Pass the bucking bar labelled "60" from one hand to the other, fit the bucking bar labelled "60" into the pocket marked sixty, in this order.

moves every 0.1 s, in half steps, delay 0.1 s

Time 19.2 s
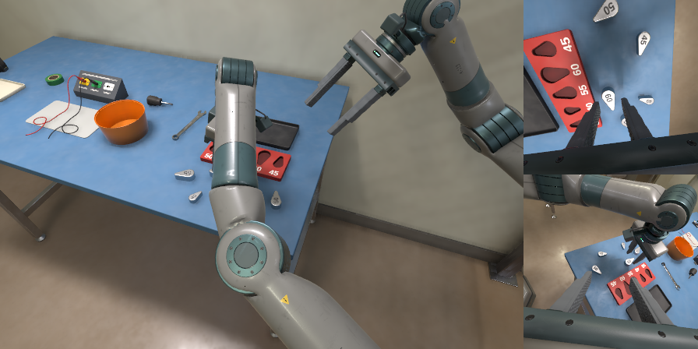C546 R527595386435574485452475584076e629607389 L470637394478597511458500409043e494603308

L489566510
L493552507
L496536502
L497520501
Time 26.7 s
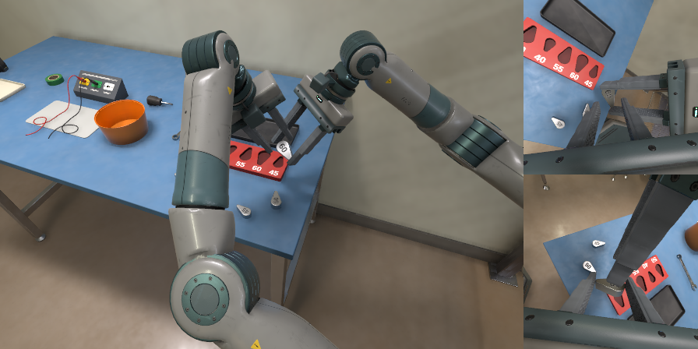C546 R508620387447585496453474584059e614609382 L505608382542587527585452521043e482596293

R466526566487552532500e518570516 L464468400e453486421
R465528568486554534500 L472486398e450504417
R468532567484554537500 L478494406e456508423
R470534566481552538500 L486496428e469502440
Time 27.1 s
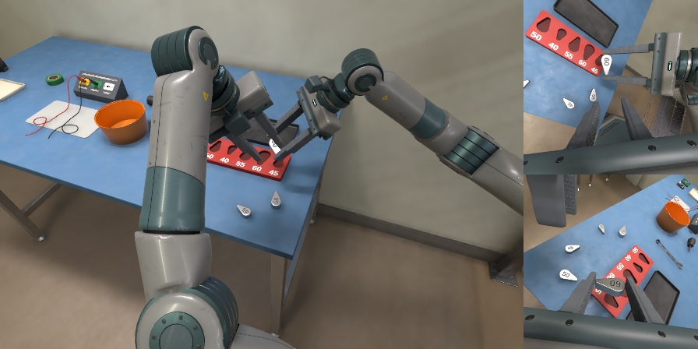C546 R503625397435575507482476595059e617618384 L499603368542587527585452521043e476592281

R471536562480550539500 L491496450e482494458
R474538557479548541500 L496496469e490494478
R478540550478546543500 L499498483e496494491
R482540541480540539500
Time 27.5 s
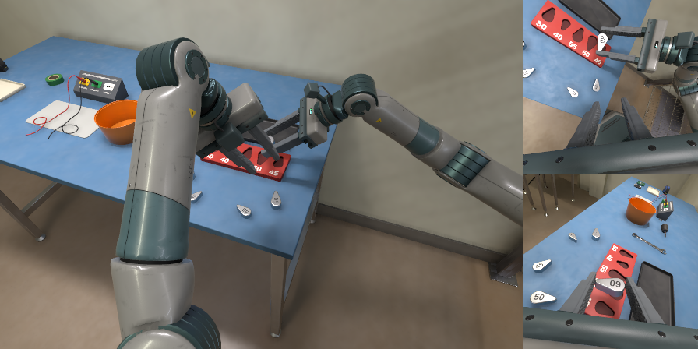C546 R498631407424562519513486598059e620631385 L498603360542587527585452521043e472592272

R488542530482532533500
R492538521488522523500
R497532512
R500522504
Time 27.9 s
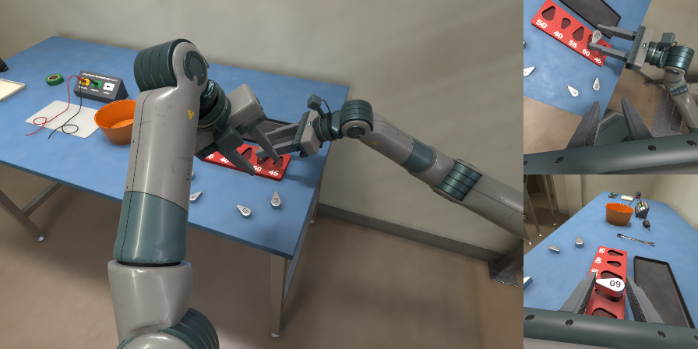C546 R495638412418551527531498595059e623645384 L497603360542587527585452521043e471592271

hold
hold
hold
hold
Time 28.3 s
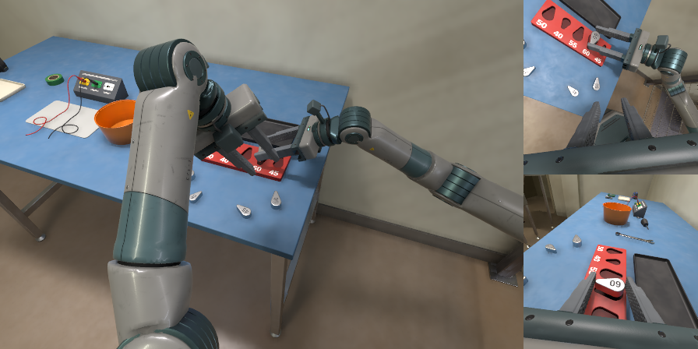C546 R495640413418550528532499595059e623648383 L497603360542587527585452521043e471592271

hold
R503496499
hold
R504494500
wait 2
R503498499499500502500
R503502499
R503508499500500504500
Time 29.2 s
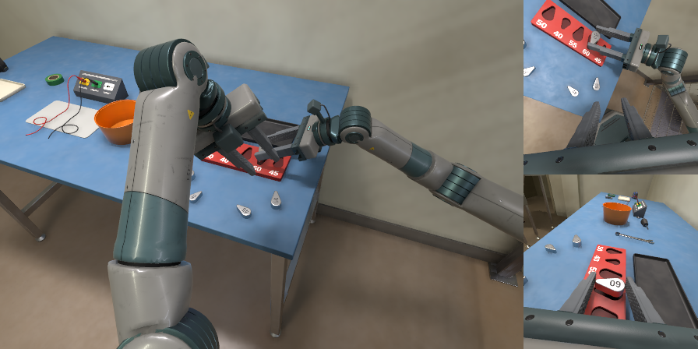C546 R495640413418550528532500595059e623648384 L497603360542587527585452521043e471592271

R503510499
R503512499
R503510499
R503510499500500500500
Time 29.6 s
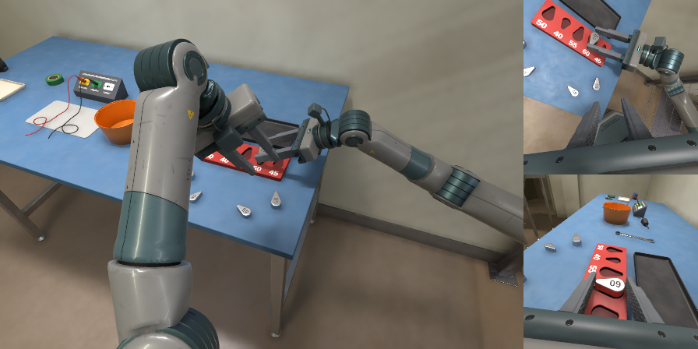C546 R495642413417549528532500595059e624650383 L497603360542587527585452521043e471592271

R503510499
R503508499
R503506499
R503504499
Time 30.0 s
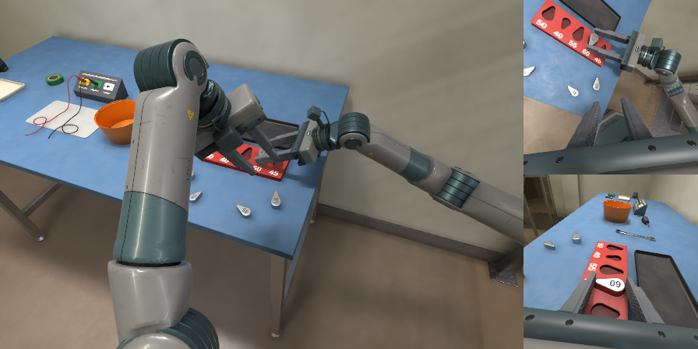C546 R495644413417549528532500595059e624651383 L497603360542587527585452521043e471592271

hold
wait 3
R503504499
hold
hold
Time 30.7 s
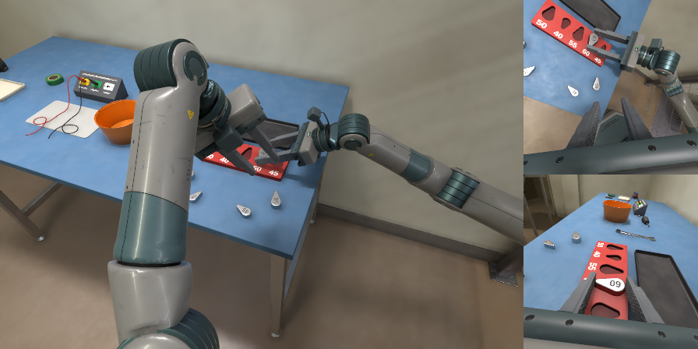C546 R495645413417549528532500595059e625652383 L497603360542587527585452521043e471592271

R503498499500500500500
hold
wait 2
R503498499500500500521
hold
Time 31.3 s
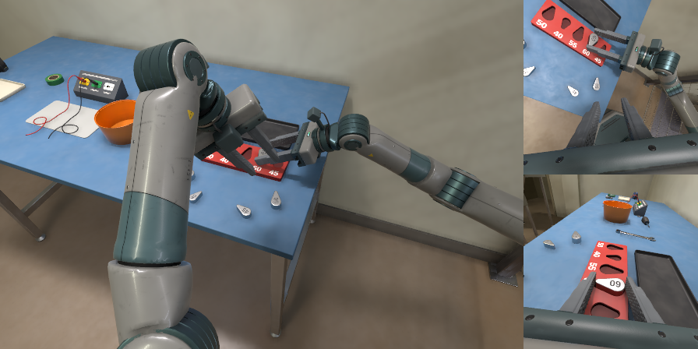C546 R495645413417549528532500595059e625652383 L497603360542587527585452521043e472592271

hold
hold
hold
R504482498
R506462494498500499500
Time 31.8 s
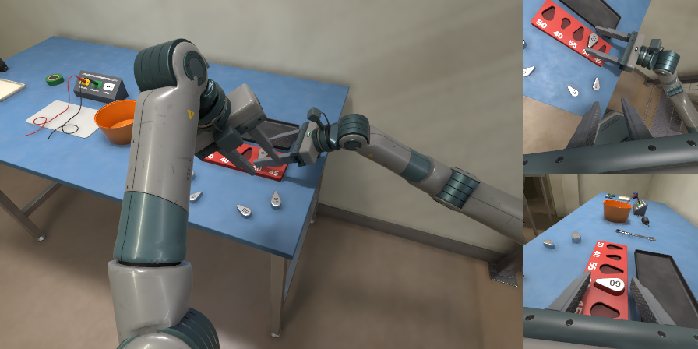C546 R495645413417549528532500595080e625652383 L498603360542587527585452521043e472592271

R513442491497502489500
R521434489494504475500
R528432485490508463500
R537436478488508455500
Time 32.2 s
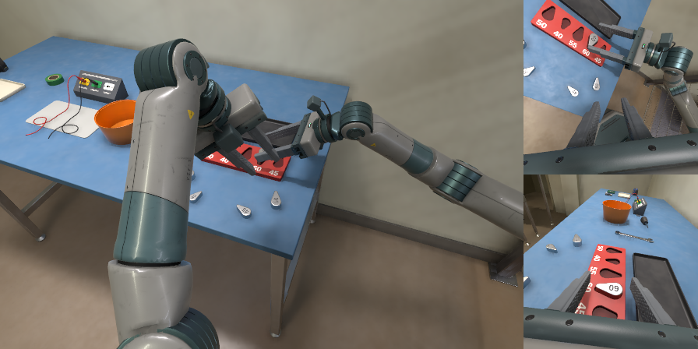C546 R496637412421555528533499594080e623646384 L497603360542587527585452521043e471592271

R544442475487510452500
R549444474489508450500
R551446471489508450500
R553446472489508450500
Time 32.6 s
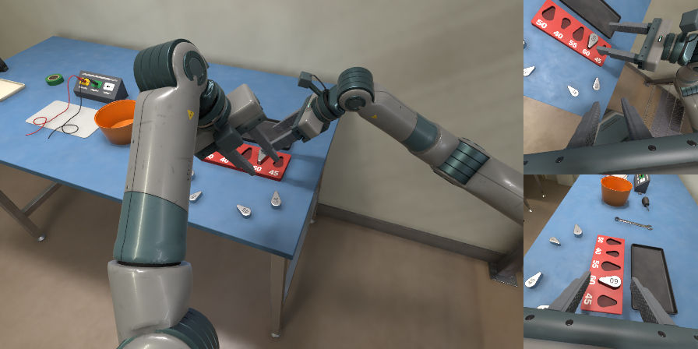C546 R502629409439574527537497593080e616627383 L497603360542587527585452521043e471592271

R549448471491508454500
R543454477492508460500
R532464482495506471500
R522474488496504481500
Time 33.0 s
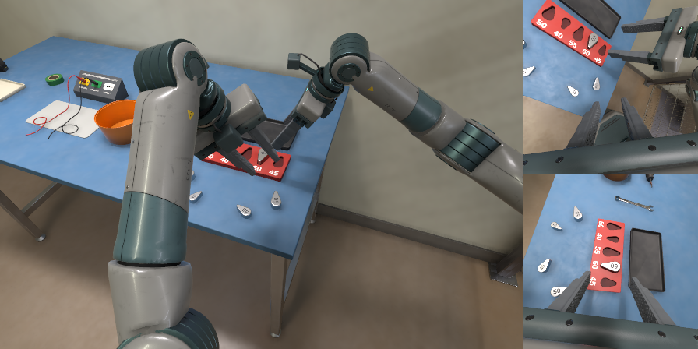C546 R509621405459588525539492592080e609609378 L497603360542587527585452521043e472592271

R516484493497502489500
hold
R506494499
hold
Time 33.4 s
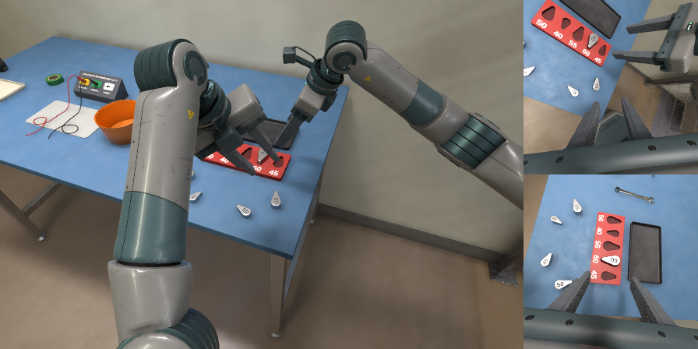C546 R511619404465591524540491591080e606603375 L497603360542587527585452521043e472592271

hold
hold
hold
hold
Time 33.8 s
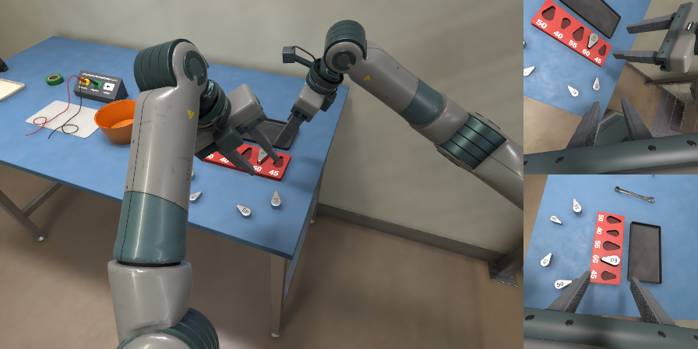C546 R511619404466591524540491591080e606602374 L497603360542587527585452521043e472592271

hold
R503496499
hold
hold
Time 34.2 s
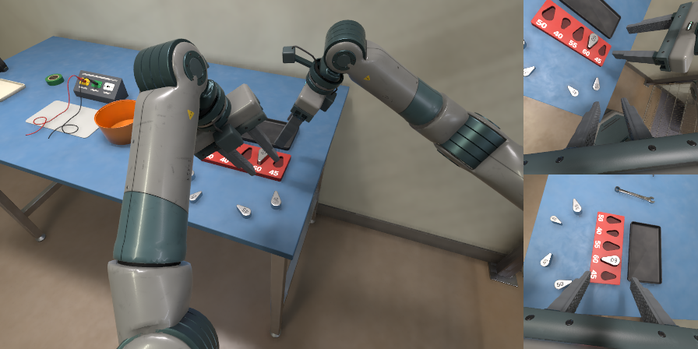C546 R511619404466591524540491591080e606602374 L497603360542587527585452521043e472592271

hold
hold
hold
hold
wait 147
done
